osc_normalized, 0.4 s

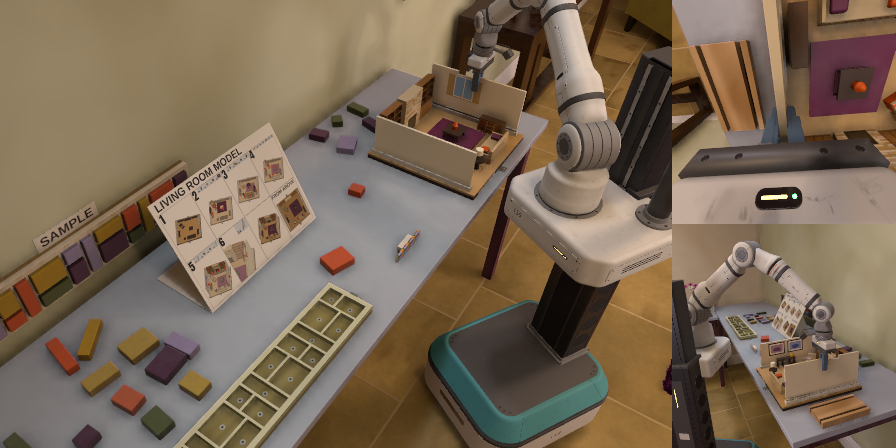R -103 -599 125, 0 0 -100, 87 48 0, 8. Base. Camera 1087 750 1102, -33 -66 -68, -90 44 1

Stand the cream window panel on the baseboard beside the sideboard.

[-0.002, -0.008, -0.051, -0.006, -0.013, 0.007, 1.00, 0.000, 0.000, 0.000]
